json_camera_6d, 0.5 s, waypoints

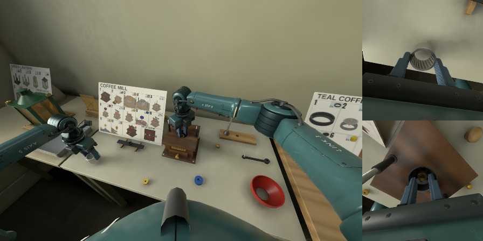R 7 63 603, 1 75 66, 79 -41 45, 25. L -426 166 574, 0 75 66, 97 17 -19, 53. Base. Head -2 41. Camera 557, 0 -75 -66
{"right": {"position": [0.007, 0.063, 0.603], "rotation": [-0.611, -0.517, 0.600, 0.792, -0.408, 0.454], "gripper": 0.025}, "left": {"position": [-0.426, 0.166, 0.574], "rotation": [0.259, -0.639, 0.725, 0.966, 0.173, -0.192], "gripper": 0.053}, "base": [0.000, 0.000, 0.000], "head": [-0.031, 0.719]}

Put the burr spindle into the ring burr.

{"right": {"position": [0.094, -0.009, 0.573], "rotation": [-0.441, -0.729, 0.524, 0.894, -0.303, 0.330], "gripper": 0.030}, "left": {"position": [-0.318, 0.123, 0.529], "rotation": [0.259, -0.638, 0.725, 0.966, 0.173, -0.193], "gripper": 0.043}, "base": [0.000, 0.000, 0.000], "head": [-0.030, 0.719]}
